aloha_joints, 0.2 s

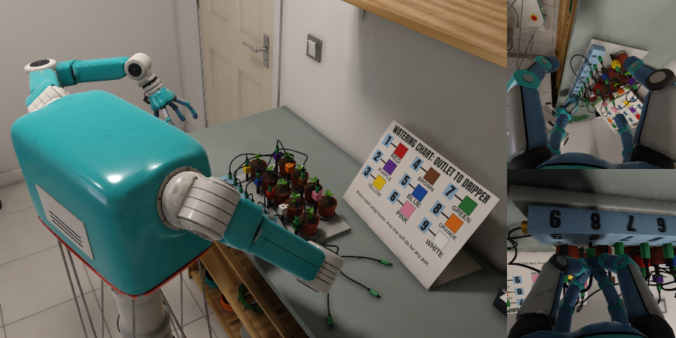R joints 37 33 -80 128 -10 -104 53, 370 -144 78, 76 -11 -64, 56 61 57, 0, tips 0 -5 118, 5 0 118, 0 9 121, -9 0 121. L joints 35 77 -30 126 93 -65 -84, 395 255 237, 22 -49 -84, 74 65 -18, 99, tips 0 56 123, 56 0 123, 0 -56 123, -56 0 124. Torso joints 525. Base. Camera -406 -787 1003, 60 54 -59, 67 -74 0
[0.607, 1.346, -0.527, 2.208, 1.617, -1.136, -1.472, 0.79, 0.000, 0.056, 0.123, 0.056, 0.000, 0.123, 0.000, -0.056, 0.123, -0.056, 0.000, 0.124, 0.642, 0.582, -1.400, 2.227, -0.177, -1.823, 0.921, 0.00, 0.000, -0.005, 0.118, 0.005, 0.000, 0.118, 0.000, 0.009, 0.121, -0.009, 0.000, 0.121, 0.525, 0.000, 0.000, 0.000]

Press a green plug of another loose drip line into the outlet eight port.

[0.608, 1.344, -0.528, 2.206, 1.617, -1.137, -1.473, 0.79, 0.000, 0.056, 0.123, 0.056, 0.000, 0.123, 0.000, -0.056, 0.123, -0.056, 0.000, 0.123, 0.637, 0.582, -1.405, 2.212, -0.183, -1.809, 0.925, 0.00, 0.000, 0.007, 0.110, -0.014, 0.000, 0.104, 0.000, -0.016, 0.102, 0.015, 0.000, 0.102, 0.525, 0.000, 0.000, 0.000]
